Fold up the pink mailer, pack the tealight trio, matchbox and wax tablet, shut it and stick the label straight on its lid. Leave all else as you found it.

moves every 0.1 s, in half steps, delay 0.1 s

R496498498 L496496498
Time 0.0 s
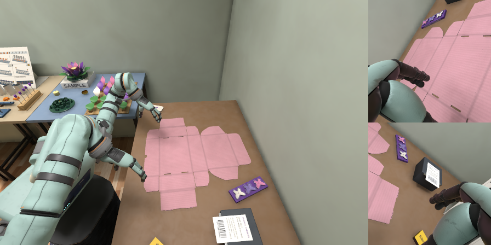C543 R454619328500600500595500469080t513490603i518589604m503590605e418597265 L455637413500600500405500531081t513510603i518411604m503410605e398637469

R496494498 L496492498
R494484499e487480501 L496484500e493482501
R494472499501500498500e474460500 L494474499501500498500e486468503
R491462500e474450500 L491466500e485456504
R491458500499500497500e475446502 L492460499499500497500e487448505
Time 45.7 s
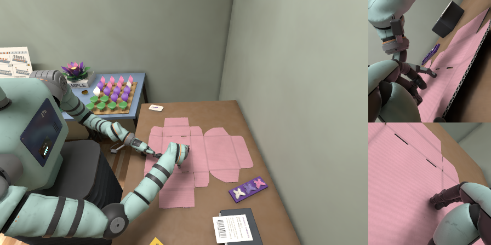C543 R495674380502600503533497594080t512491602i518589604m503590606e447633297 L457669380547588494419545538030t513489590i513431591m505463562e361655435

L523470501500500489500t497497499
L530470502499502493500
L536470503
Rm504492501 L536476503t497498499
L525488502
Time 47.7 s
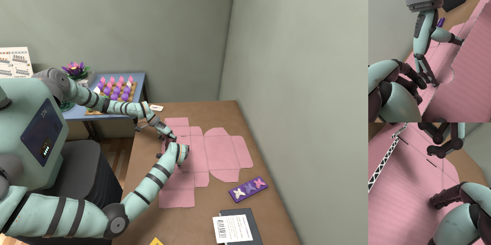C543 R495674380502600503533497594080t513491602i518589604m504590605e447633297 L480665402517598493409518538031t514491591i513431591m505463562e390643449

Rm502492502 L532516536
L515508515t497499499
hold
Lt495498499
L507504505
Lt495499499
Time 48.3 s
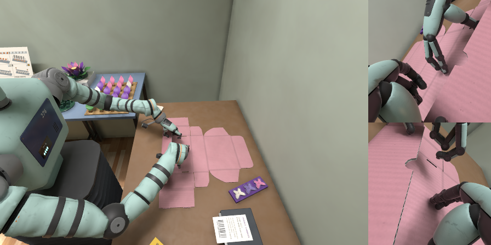C543 R495674380502600503533497594080t512491602i518589604m503590605e447633297 L483666406516598493409518538030t514490591i513431591m505463562e391641450

Lt495499499
hold
Lt495499499
Lt495499499
hold
Lt495499499
hold
Rm503491502
hold
hold
hold
hold
Lt495499500
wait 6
Lt496499499
hold
L505506504
L486496507
L461482514
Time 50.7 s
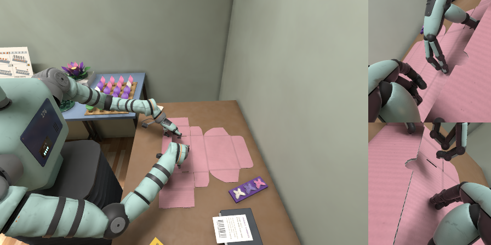C543 R495674380502600503533497594080t513491602i518589604m504590605e447633297 L482666407516598493409517538030t511489590i513431591m505463562e390641451

Rm502491502 L443484515t498500500
L436496516t500501500
L443510521
L453522528t503501500
L472518520
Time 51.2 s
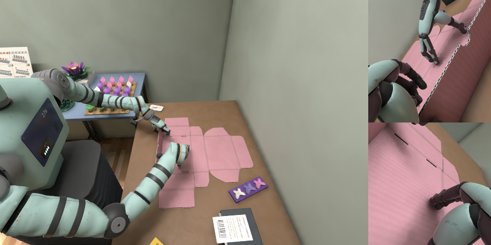C543 R495674380502600503533497594080t513490602i518589604m504589605e447633297 L466666412517598493409518538030t510490590i513431591m505463562e375640458

L491506507t503500500
hold
Rm502492502
Lm500500501
hold
hold
L504502500
Rm501493503
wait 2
Lm500500502
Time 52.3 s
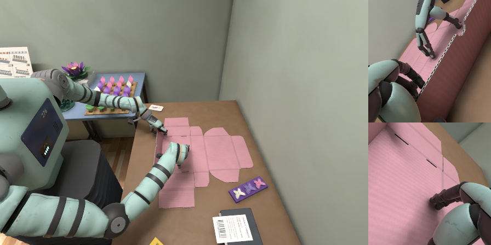C543 R495674380502600503532497595080t512491602i518589604m503589605e447633297 L465667413517598493409518538030t513490591i513431591m505464562e373639458

hold
Rm502493502
hold
hold
hold
Lm500500502
hold
hold
Rm502494502 Lm500500503
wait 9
Lm500499503
hold
Rm503495502 L505504504495500502500
L508506521478500501500
L510508542462498503500
L512508549454496502500m500500499
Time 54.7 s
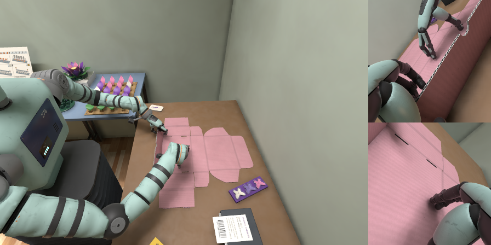C543 R495674380502600503533497594080t513491602i518589604m504590605e447633297 L465668416516597482409521536030t513490591i513431591m505463565e371637461

L512506549456496501500e484488513
L512504547474498500500
Rm502495501 L511504540489498500500
L508502523m500500499
hold
